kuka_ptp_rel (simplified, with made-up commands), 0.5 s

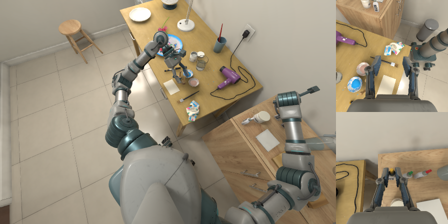R joints 87 26 -72 71 -149 79 66, 771 -240 138, 69 -32 -65, -41 -91 2, 17. L joints 49 55 -15 102 -69 99 130, 465 271 181, 0 -74 -67, -100 0 0, 56. Torso joints 262. Base. Camera 103 40 738, 26 25 -93, 69 -72 0

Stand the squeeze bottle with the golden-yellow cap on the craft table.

R: PTP_REL {A1 3.33, A2 -2.09, A3 1.43, A4 10.04, A5 2.17, A6 9.95, A7 2.28}
R: GRIP(11.0)
L: PTP_REL {A1 0.06, A2 -0.05, A3 -0.05, A4 -0.06, A5 -0.04, A6 0.02, A7 0.00}
